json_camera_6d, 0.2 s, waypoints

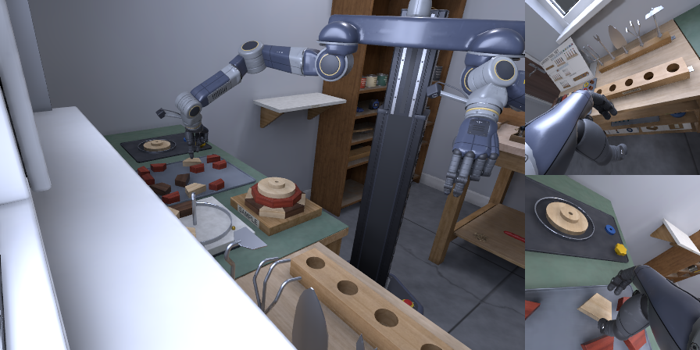R -264 -89 1297, -4 91 42, 1 -42 91, 50, tips 15 15 124, 24 79 125, 6 79 125, -10 40 66, -21 39 60. L 403 18 714, -4 91 42, 50 -35 80, 52, tips 15 -14 124, 24 -80 125, 7 -80 125, -10 -40 66, -22 -39 60. Base. Camera 533, 4 -91 -42
{"right": {"position": [-0.264, -0.089, 1.297], "rotation": [-0.999, -0.040, -0.009, 0.009, -0.422, 0.907], "gripper": 0.050, "thumb": [0.015, 0.015, 0.124], "index": [0.024, 0.079, 0.125], "middle": [0.006, 0.079, 0.125], "ring": [-0.010, 0.040, 0.066], "little": [-0.021, 0.039, 0.060]}, "left": {"position": [0.403, 0.018, 0.714], "rotation": [-0.867, -0.242, 0.435, 0.496, -0.349, 0.795], "gripper": 0.052, "thumb": [0.015, -0.014, 0.124], "index": [0.024, -0.080, 0.125], "middle": [0.007, -0.080, 0.125], "ring": [-0.010, -0.040, 0.066], "little": [-0.022, -0.039, 0.060]}, "base": [0.000, 0.000, 0.000]}

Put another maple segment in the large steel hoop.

{"right": {"position": [-0.264, -0.085, 1.298], "rotation": [-0.999, -0.040, -0.009, 0.009, -0.422, 0.907], "gripper": 0.050, "thumb": [0.015, 0.014, 0.124], "index": [0.024, 0.079, 0.125], "middle": [0.006, 0.079, 0.125], "ring": [-0.010, 0.040, 0.066], "little": [-0.021, 0.039, 0.060]}, "left": {"position": [0.402, 0.018, 0.713], "rotation": [-0.867, -0.243, 0.434, 0.496, -0.349, 0.795], "gripper": 0.051, "thumb": [0.015, -0.014, 0.124], "index": [0.024, -0.080, 0.125], "middle": [0.007, -0.080, 0.125], "ring": [-0.010, -0.041, 0.066], "little": [-0.021, -0.039, 0.060]}, "base": [0.000, 0.000, 0.000]}
